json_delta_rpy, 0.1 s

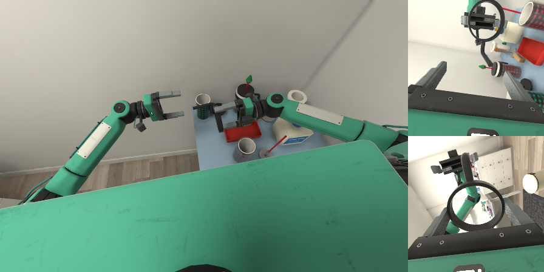R 431 -134 308, 2 98 -17, -10 -17 -98, 101. L 519 7 321, 0 -100 -1, -1 1 -100, 110. Base. Camera 118 -13 802, 45 -9 -89, -19 -98 0

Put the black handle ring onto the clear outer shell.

{"right": {"position": {"x": -3.2, "y": -10.0, "z": -10.6}, "rotation": {"roll": -6.6, "pitch": 3.3, "yaw": -1.8}, "grip": 0.83}, "left": {"position": {"x": -9.8, "y": 4.9, "z": -9.1}, "rotation": {"roll": 0.0, "pitch": 0.8, "yaw": 0.1}}}
